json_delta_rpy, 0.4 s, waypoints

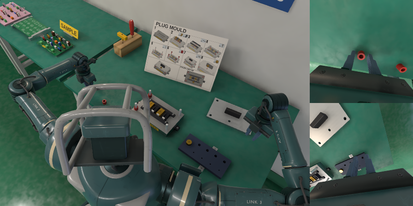R 381 -401 184, -1 -1 -100, -49 -87 1, 21. L 463 447 19, 2 0 -100, -29 -96 -1, 36. Base. Camera -173 -188 944, 58 21 -79, 37 -93 2

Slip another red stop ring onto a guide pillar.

{"right": {"position": {"x": -0.2, "y": -0.1, "z": -0.2}}, "left": {"position": {"x": 0.3, "y": -0.3, "z": 0.0}, "rotation": {"roll": 0.0, "pitch": -0.1, "yaw": 0.0}, "grip": 0.01}}
